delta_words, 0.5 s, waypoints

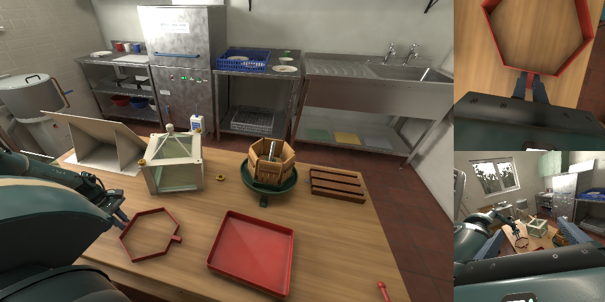R 312 38 57, -70 7 71, 71 -5 70, 110. L -365 635 385, 39 92 -10, -26 0 -97, 14. Base. Head 30 38. Camera 650, 0 61 79, 100 0 0

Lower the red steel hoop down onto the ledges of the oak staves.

R right 0 L right 4 up 50 near 1 ccw 1 tipright 1 close 13 B500500500 E500500
